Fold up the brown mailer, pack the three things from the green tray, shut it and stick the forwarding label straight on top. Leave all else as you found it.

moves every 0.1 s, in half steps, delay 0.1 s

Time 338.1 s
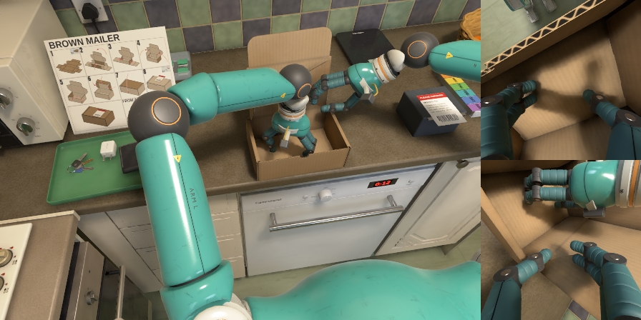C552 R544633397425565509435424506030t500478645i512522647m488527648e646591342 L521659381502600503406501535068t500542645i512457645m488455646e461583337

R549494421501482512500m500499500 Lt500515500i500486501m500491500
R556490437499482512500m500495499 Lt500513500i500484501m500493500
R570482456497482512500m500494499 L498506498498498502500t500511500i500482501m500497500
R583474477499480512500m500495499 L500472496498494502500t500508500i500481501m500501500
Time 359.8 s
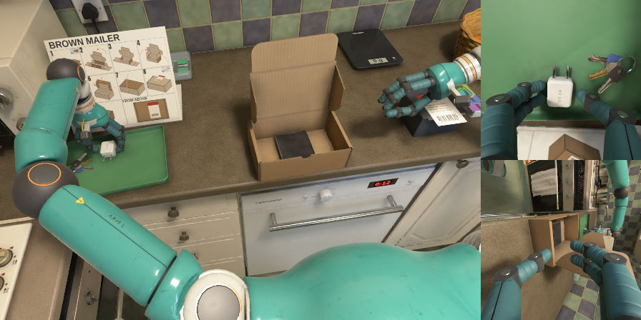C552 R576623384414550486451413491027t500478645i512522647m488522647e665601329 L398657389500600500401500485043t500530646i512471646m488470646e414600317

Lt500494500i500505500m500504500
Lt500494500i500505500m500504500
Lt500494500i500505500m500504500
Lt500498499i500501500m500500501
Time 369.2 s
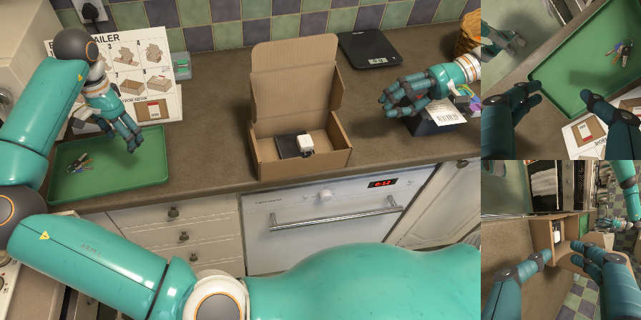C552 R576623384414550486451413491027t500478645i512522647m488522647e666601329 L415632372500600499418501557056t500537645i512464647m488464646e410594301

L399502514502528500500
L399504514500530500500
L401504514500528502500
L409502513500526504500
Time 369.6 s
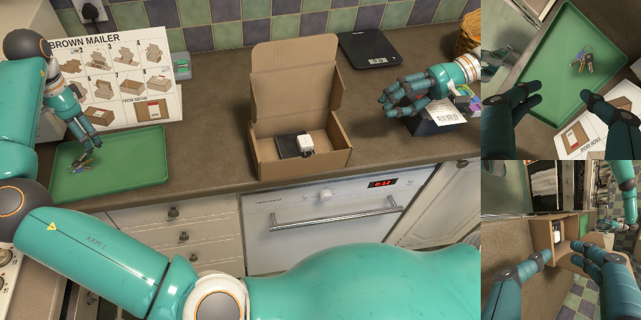C552 R576623384414550486451413491027t500478645i512522647m488522647e666601329 L392632375501600500432501573056t500537645i512464647m488464646e412595307

L417502513500524502500
L436502510500518502500
L472500506
hold
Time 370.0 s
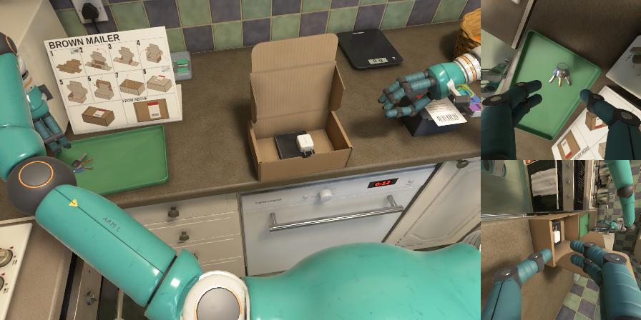C552 R576623384414550486451413491027t500478645i512522647m488522647e666601329 L379633377501600499442501581056t500537645i512464647m488464646e416596316

L500498502502502502500
hold
L500500500500500500500
L500520500
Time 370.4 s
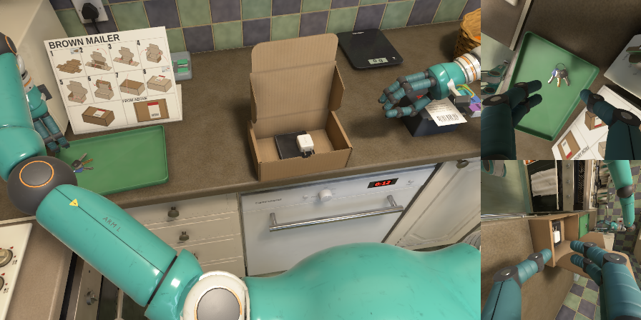C552 R576623384414550486451413491027t500478645i512522647m488522647e666601329 L379633377500600500442500582056t500537645i512464647m488464646e416596316

L500556502
L500580502
L500580502
L500566502e489514483
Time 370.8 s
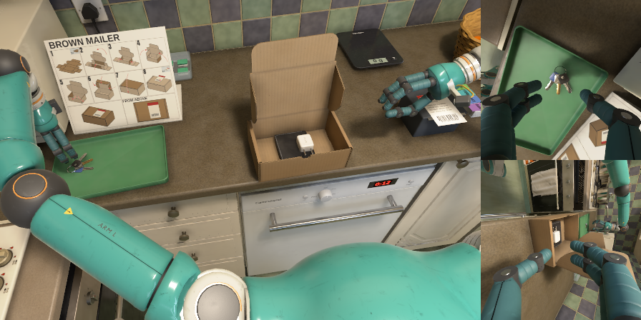C552 R576623384414550486451413491027t500478645i512522647m488522647e665601329 L379648378500600500442500581056t500537645i512464647m488464646e411602311

L500550500
L500540500
L498538500
L500528500
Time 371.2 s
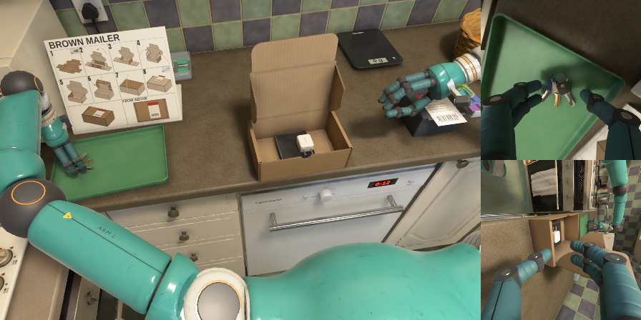C552 R576623384414550486451413491027t500478645i512522647m488522647e666601329 L379658378500600500442500581056t500537645i512464647m488464646e410604310

hold
L500502500
hold
Li500499500
Lt500495500i500505500m500505500
hold
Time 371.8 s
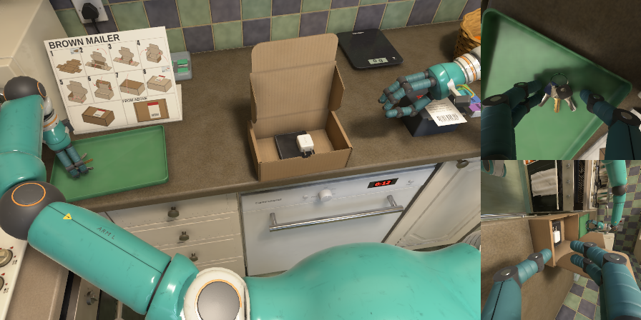C552 R576623384414550486451413491027t500478645i512522647m488522647e666601329 L379659378500600500442500581055t500537645i512465646m488464646e410604310

Lt500495500
Lt500495500i500505500m500505500
Lt500495500i500505500m500505500
Lt500495500i500505500m500505500
Lt500495500i500505500m500505500
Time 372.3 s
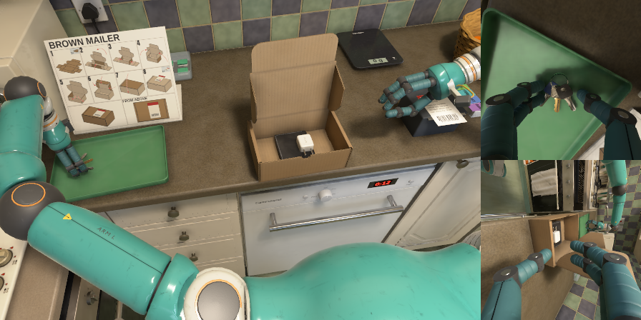C552 R576623384414550486451413491027t500478645i512522647m488522647e666601329 L379659378500600500442500581044t500531646i512470647m488470646e410604310

Lt500495500i500505500m500505500
Lt500494500i500505500m500505500
L500504500t500499500i500505500m500501500
Li500505500
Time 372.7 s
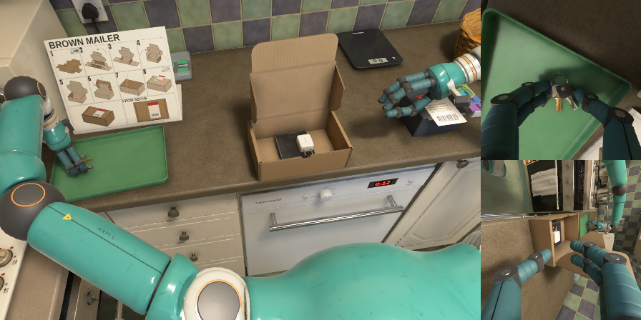C552 R576623384414550486451413491027t500478645i512522647m488522647e665601329 L379659378500600500442500581038t500529646i512476647m488471647e410604310

Li500505500
Lt500492498i500503499m500505499
Lt500486496i500507497m500509498
Lt500482494i500512496m500513497
Lt500485495
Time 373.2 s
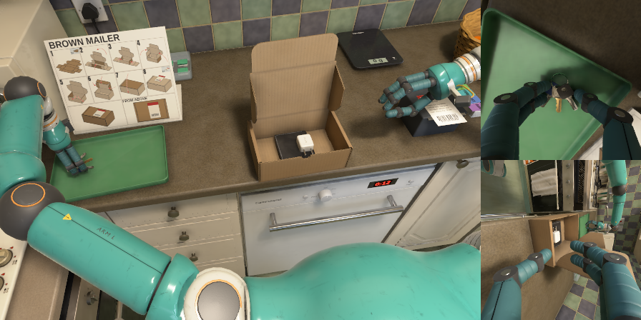C552 R576623384414550486451413491027t500478645i512522647m488522647e665601329 L379659377500600500442500581032t500524645i512478646m488473646e410604310

Lt500490497
Lt500489497
hold
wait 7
L500496502
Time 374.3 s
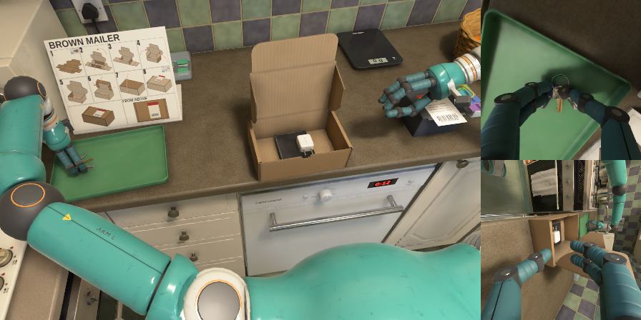C552 R576623384414550486451413491027t500478645i512522647m488522647e666601329 L379659377500600500442500581027t500521644i512479646m488474646e410604309

L500480502
L500454500
L502426500
L514418497500496500500
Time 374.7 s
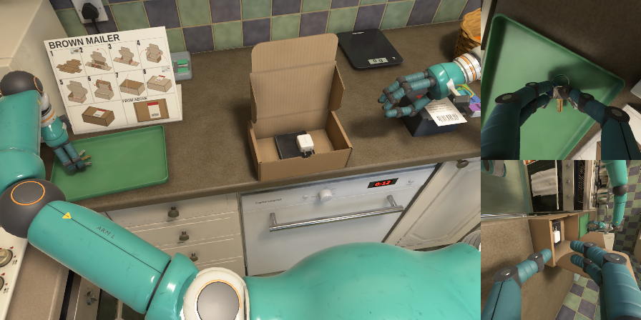C552 R576623384414550486451413491027t500478645i512522647m488522647e666601329 L379652378500600500442500581027t500522644i512480646m488475646e411602311

L534430494500490500500
L560452490500486500500
L585474485500480500500
L599486482498474500500
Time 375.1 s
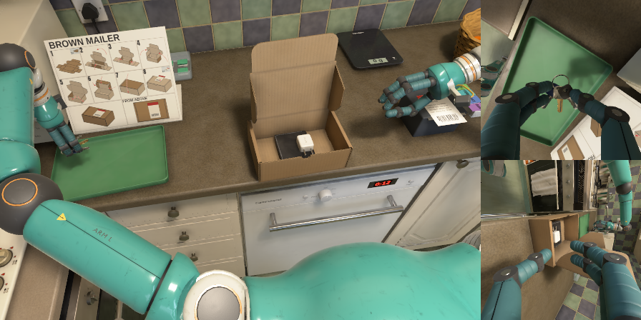C552 R576623384414550486451413491027t500478645i512522647m488522647e666601329 L389638376500600501435499576027t500522644i512480646m488475646e410597305

L603490482498474500500e494488468
L605490484500474498500
L605490484500474498500
L603490482500474498500
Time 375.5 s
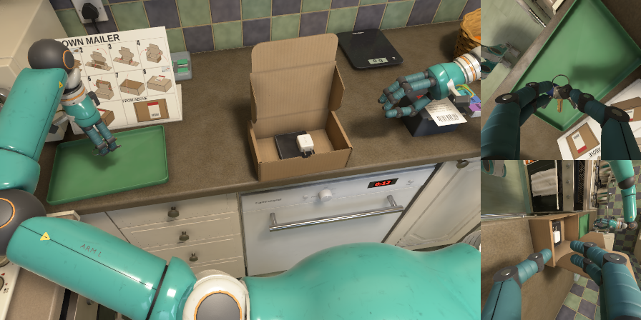C552 R576623384414550486451413491027t500478645i512522647m488522647e665601329 L412636372499600500421499562027t500522644i512480646m488475646e409595299

L603492482500474498500
L605492484500474498500
L605490484500474498500
L605490482498474498500e517474517
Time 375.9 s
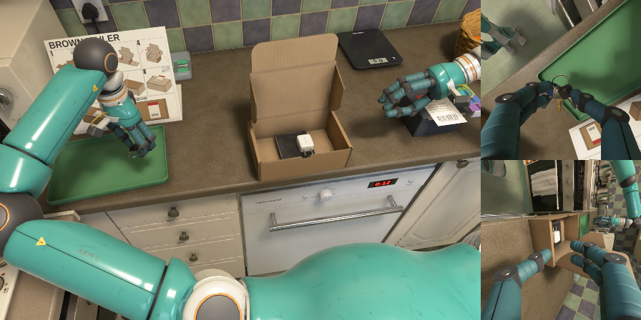C552 R576623384414550486451413491027t500478645i512522647m488522647e665601329 L435634368499600501411499545027t500522644i512480646m488475646e410593300

L605490482498474498500
L605488484500472498500
L603490484500474498500
L603490484500474498500
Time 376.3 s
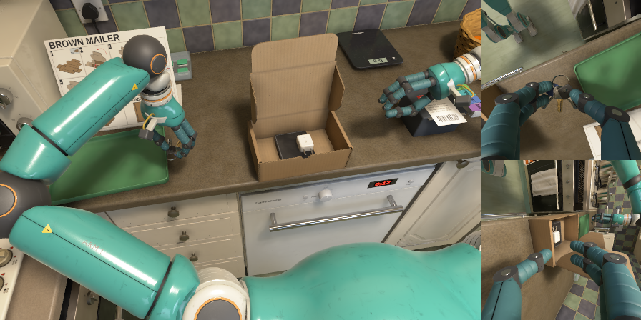C552 R576623384414550486451413491027t500478645i512522647m488522647e665601329 L458631364499600500403499526027t500522644i512480646m488475646e416587306

L605490486500474498500
L606492492500474498500e549462541
L604494498500474500500e557460543
L602496504500474500500e563464546
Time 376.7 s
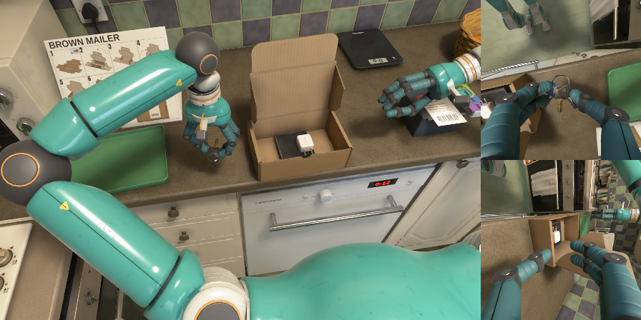C552 R576623384414550486451413491027t500478645i512522647m488522647e665601329 L482629361499600500400499507027t500522644i512480646m488475646e426579316

L603498512500474498500e569468550
L600504524500476498500e575474550
L590512535502480498500
L579522549502486500500
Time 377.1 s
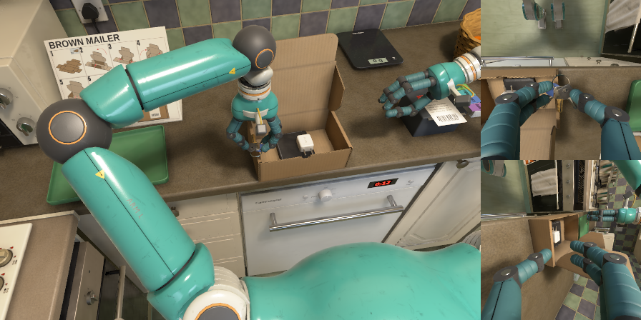C552 R576624384414550486451413491027t500478645i512522647m488522647e665601329 L504630365499600499401499488027t500522644i512480646m488475646e443573327

L564530564500494500500
L548550563500498498500
L527570550
L510574533
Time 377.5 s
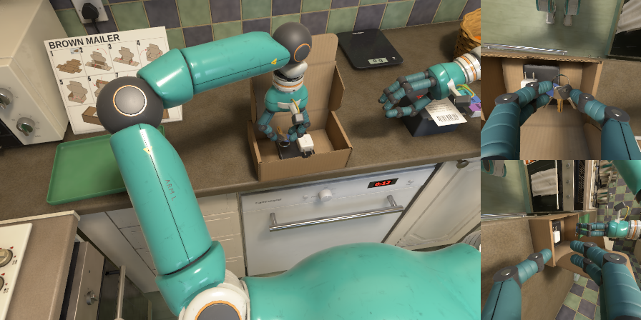C552 R576623384414550486451413491027t500478645i512522647m488522647e665601329 L517639378500600499402499483027t500522644i512480646m488475646e455578338

L501562518
L498548506
L498534502
L500520500
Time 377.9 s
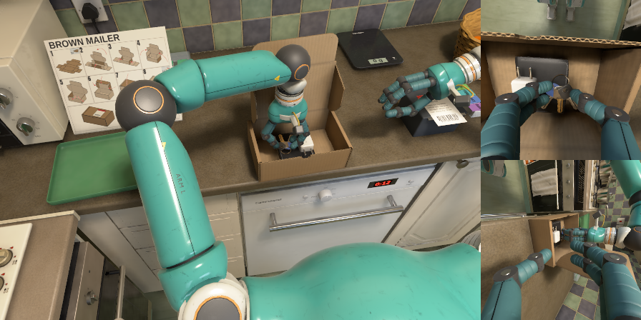C552 R576623384414550486451413491027t500478645i512522647m488522647e665601329 L518652381500600500401500483027t500522644i512480646m488475646e455583342

hold
hold
Rt500496500i500504500m500504500 Lt500489496
Rt500487500i500512500m500512500 Lt500494497i500504498m500506498
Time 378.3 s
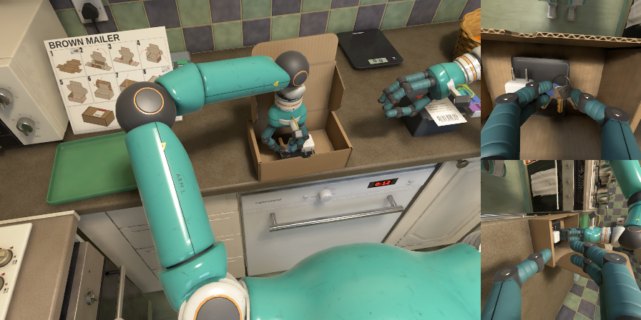C552 R576623384414550486451413491027t500478645i512522647m488522647e665601329 L518653381501600500401501483027t500522644i512480646m488475646e455583342

Rt500480500i500520500m500520500 Lt500502500i500496500m500499500
Lt500508501i500490501m500495501
Lt500509501i500489501m500494501
Li500493501m500493501
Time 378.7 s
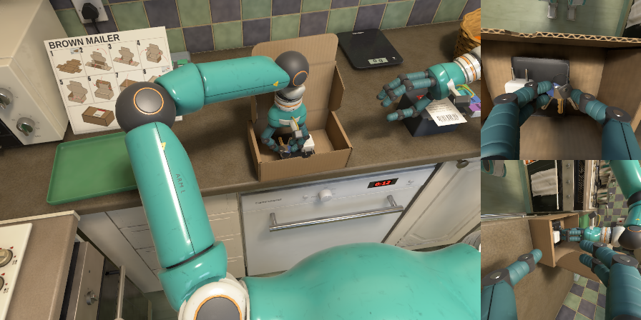C552 R576623384414550486451413491064t500459646i512540647m488540647e665601329 L518653381501600500401501483035t500526645i512475646m488474646e455583342

hold
Lm500496500
L500502500
hold
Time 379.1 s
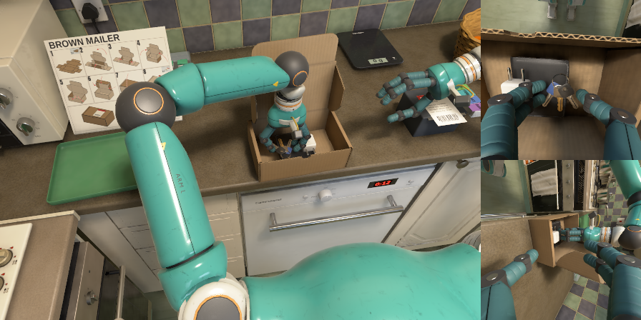C552 R576623384414550486451413491068t500457645i512542647m488542647e665601329 L518653381500600500401500483044t500531645i512470647m488469647e455583342

L500498500
L500474500
R498500504498500498500 L500446498498498498500m500501500
R483504525486502495500 L502440492494492492500m500502500
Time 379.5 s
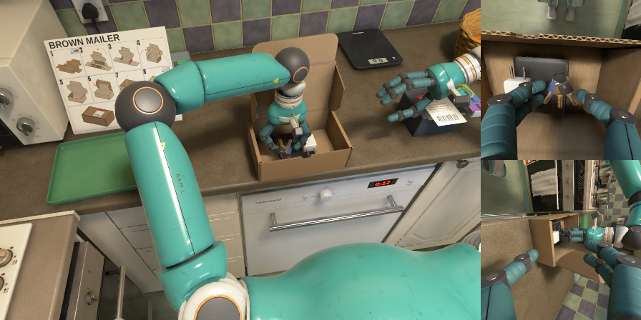C552 R576623384415550486451413491068t500457645i512542647m488542647e665601329 L518647381501600499402501482045t500531645i512470647m488468647e455581341

R467508546473502490500 L501450486487484485500
R458512561467502486500 L499458482483480479500
R456514563467504486500 L499458478482478475500
R458512563467504486500 L499460476482478475500
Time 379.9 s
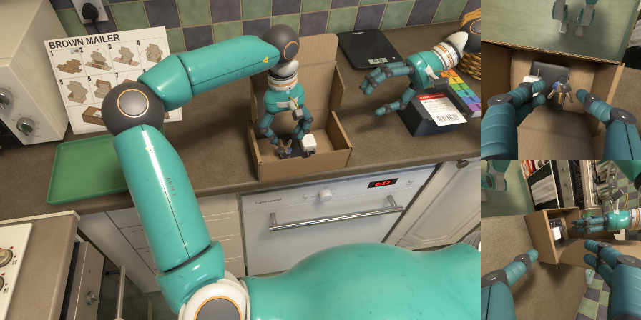C552 R567626396419553476443419512068t500457645i512542647m488542647e653599346 L518637377517598489406512468044t500531645i512470647m488469647e449581337

R460510563467504486500e416494575 L497460478480478475500
R456516567473504490500e410500571 L489462487480478475500
R450518571482502493500 L479464491480478475500
R446522569488502497500 L472466496480478475500
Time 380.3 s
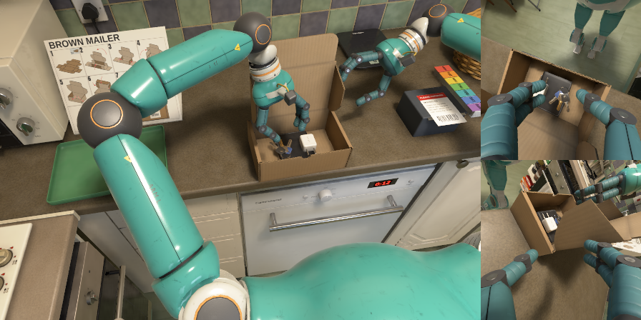C552 R558629411423554466437428529068t500457645i512542647m488542647e633600362 L516628373537591480417523450044t500531645i512470647m488469647e440583334

R440520562494502504500 L468466498482478475500
R430522532497502518500 L464466498482478475500
R424520501498502528500 L464468500480478475500
R423516483496502534500 L466468500481478477500e464510472
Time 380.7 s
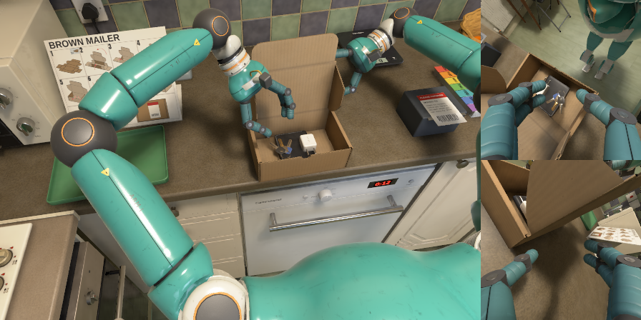C552 R542633418417543464445423532068t500457645i512542647m488542647e620608370 L509620373557578476432530433044t500531645i512470647m488469647e431587328

R422514477494500536500 L466468500481478477500e468502466
R430514476496500530500 L464466500482478475500e468502464
R445514477495502524500 L462468500482478475500e470500462
R459506480497502518500 L464468498480478475500e474496461
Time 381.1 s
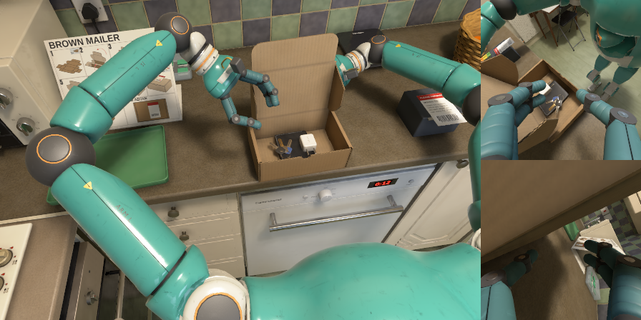C552 R527636413410522463465413535068t500457645i512542647m488542647e620616372 L501612373575563478450530419044t500531645i512470647m488469647e424587320

R471508482499500512500 L466470500480478475500e478496463
R485502489 L470472508483478477500e482498469
R496502496 L473478514483478477500e485502477
L477484521482478475500e487504483
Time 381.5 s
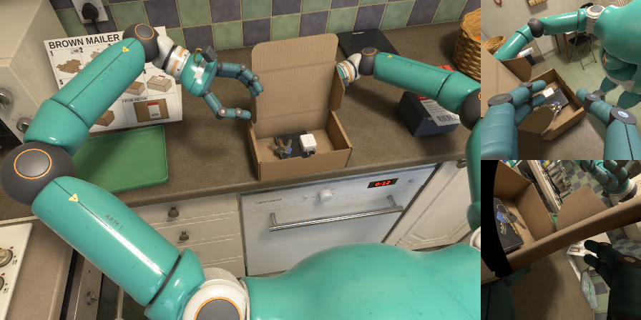C552 R523636410409517463469412536068t500457645i512542647m488542647e620618372 L495606374588545484471525408044t500531645i512470647m488469647e419587313

L480490527483478477500e491504490
L484494535483478477500e494508498
L486496541483480477500e496512504
L487498543483480477500e496514506
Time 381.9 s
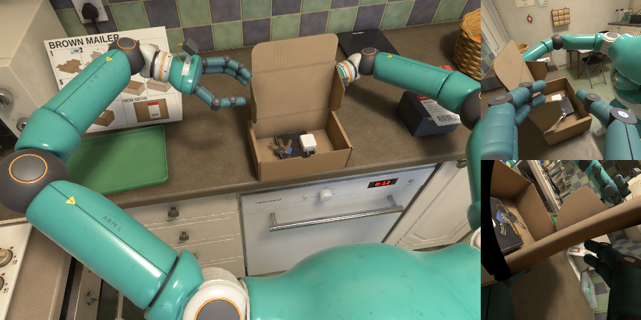C552 R523637410409517463469412536068t500457645i512542647m488542647e620618372 L491604382596527494490515402044t500531645i512470647m488469647e418588313

L488498541483478477500e496510504
L488498541483478477500e496510502
L488498541485478477500e498508506
L492500541485480479500
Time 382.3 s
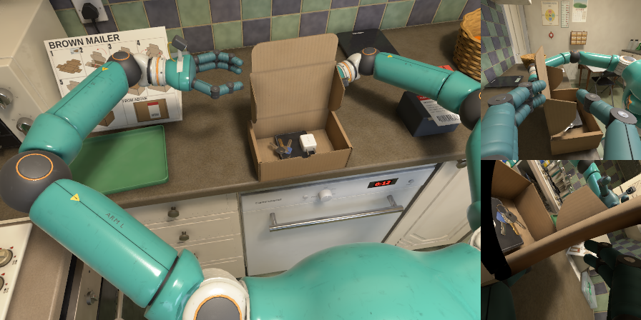C552 R523637410409517463469412536068t500457645i512542647m488542647e620618372 L489603391599509508508502400044t500531645i512470647m488469647e417591314

L500498536485482481500
L520498527491488486500
L539500516498494494500
L551500511
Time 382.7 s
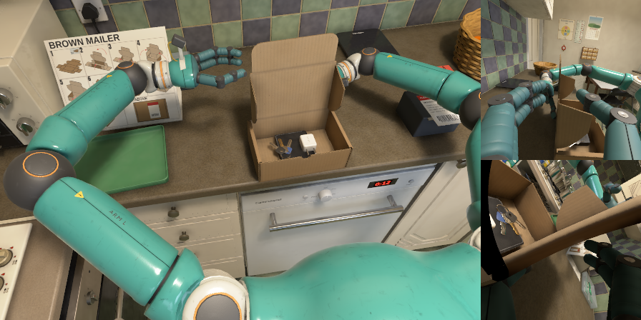C552 R523637410409517463469412536068t500457645i512542647m488542647e620618372 L493602398599500517517494402044t500531645i512470647m488469647e418592316

L551500509
L530500506500500500500
hold
hold
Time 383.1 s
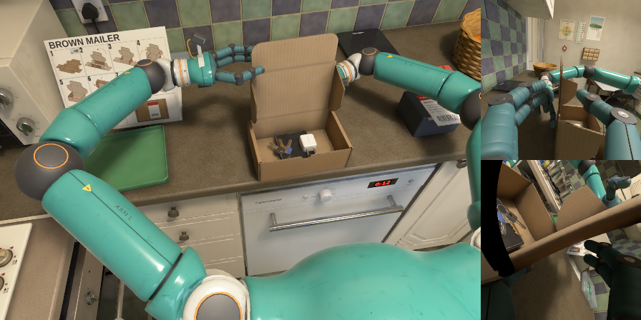C552 R523637410409517463469412536068t500457645i512542647m488542647e620618372 L500602399599500517517494402044t500531645i512470647m488469647e420591319

hold
Lt500496500i500505500m500504500
Li500506500m500505500
Lt500496500m500505500
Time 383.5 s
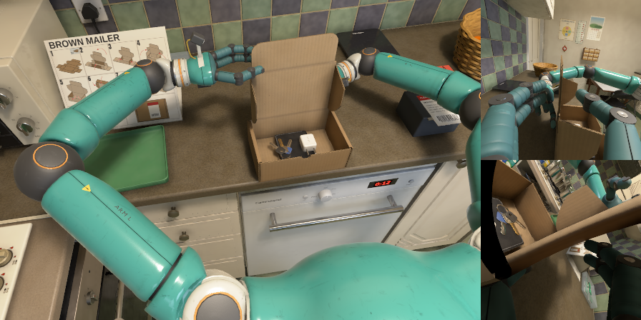C552 R523637410409517463469412536068t500457645i512542647m488542647e620618372 L500602399599500517517494402039t500529645i512474647m488472647e420591319

Lt500496500i500506500m500505500
Lt500496500i500506500m500505500
Lt500496500i500506500m500505500
Lt500496501i500506500m500505500
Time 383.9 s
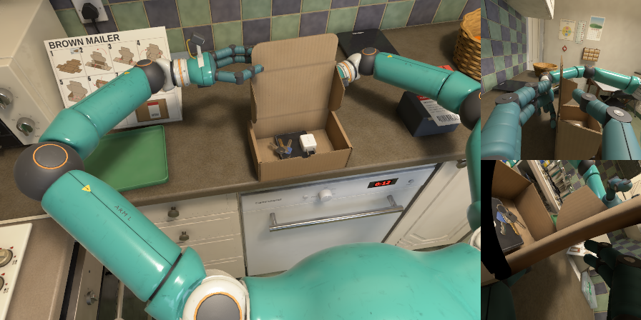C552 R523637410409517463469412536068t500457645i512542647m488542647e620618372 L500602399599500517517494402028t500524645i512480647m488478647e420591319

Lt500496501i500506500m500505500
Lt500495500i500506500m500505500
Lt500494500i500506500m500505500
Lt500494500i500506500m500505500
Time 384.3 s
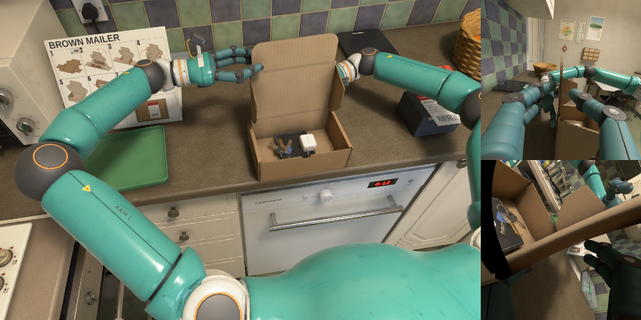C552 R523637410409517463469412536068t500457645i512542647m488542647e620618372 L500602399599500517517494402016t500519646i512487647m488484647e420591319

Lt500495500i500506500m500505500
Lt500494500i500506500m500505500
Lt500494500i500506500m500505500
Lt500494500m500505500
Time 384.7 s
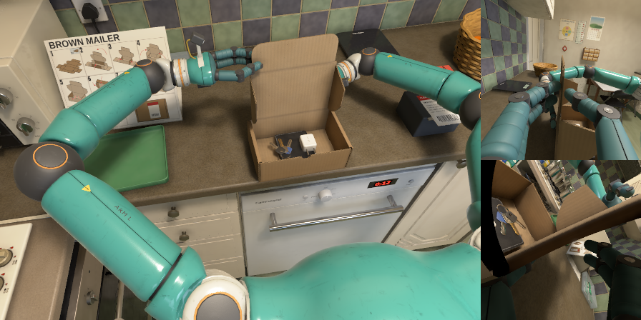C552 R523637410409517463469412536068t500457645i512542647m488542647e620618372 L500602399599500517517494402003t500512646i512493647m488489647e420591319

Lt500499500i500502499m500505500
L502500500m500505500
Lt500488494i500511495m500507496
Lt500476487i500519491m500514492
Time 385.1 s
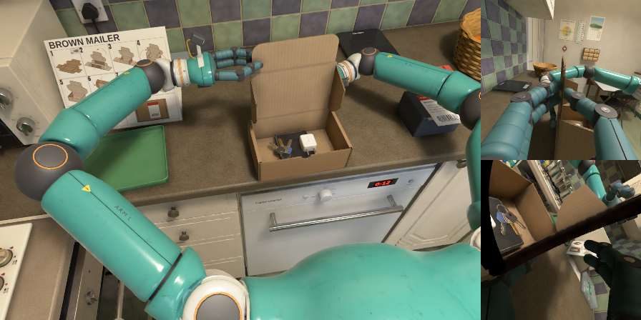C552 R523637410409517463469412536068t500457645i512542647m488542647e620618372 L500602399599500517517494402000t500511646i512495647m488494647e420591319

Lt500469481i500525486m500520488
Lt500471482
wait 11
L498500498502500500500
L500500496512500501500
R500500498502500502500 L502502492524500505500
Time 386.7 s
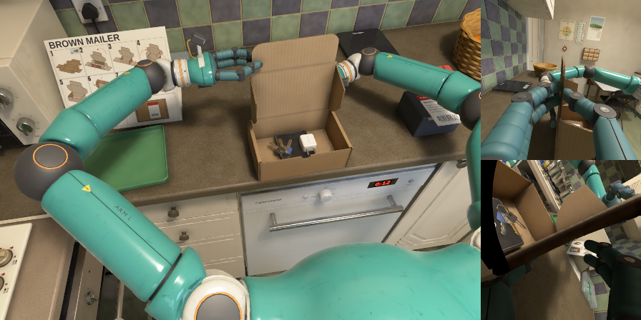C552 R523637410409517463469412536068t500457645i512542647m488542647e620618372 L500602399599500517517495402000t500508645i512495647m488494646e420592318

L501504490532500506500e496500492
R500500500502500500500 L501504488536502506500
R500498500504500500500 L501506488537502508500
L501508488537500508500
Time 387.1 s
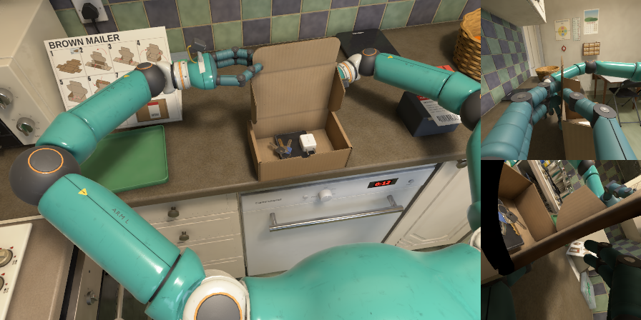C552 R523636410409517463470411534068t500457645i512542647m488542647e620618372 L500602396599499517516520404000t500508645i512494647m488495645e418592317

R500500500502500500500 L501508488537500508500i500526485m500517490
R500500500502500500500 L501510490537500508500
R500500500504500502500 L502510492537500508500
L502512492537500508500i500528484m500516491
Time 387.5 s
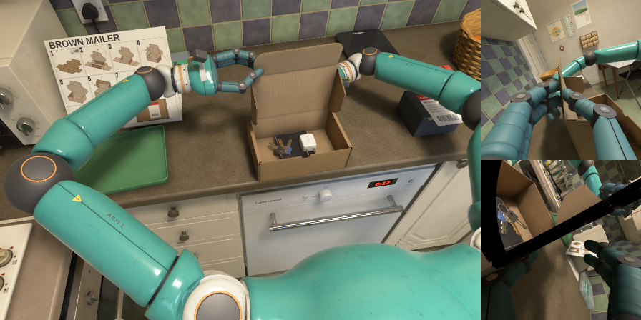C552 R523636410409517463470410532068t500457645i512542647m488542647e621618372 L501602394599499517515547413000t500508645i512493647m488496645e416594315

L502514494539500508500
R500500500502500500500 L500516494539500510500
L500516494537500510500
L500516496537500508500
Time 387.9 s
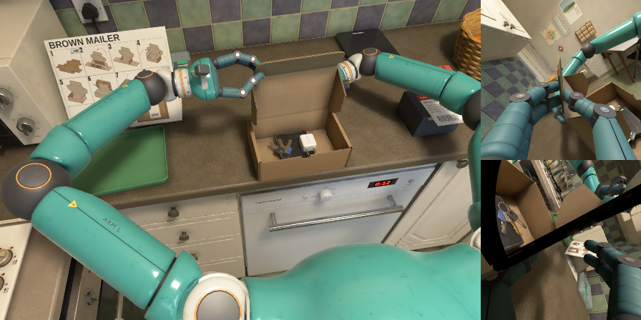C552 R523636409409518464470409531068t500457645i512542647m488542647e621618371 L501603391599499517512570430000t500508645i512493647m488496645e414596313

R500500502502500500500 L500516496537500508500e496504496
L500516494537500510500
R500500500502498502500 L502516494537500510500
R500500498504498502500 L502518494537500508500
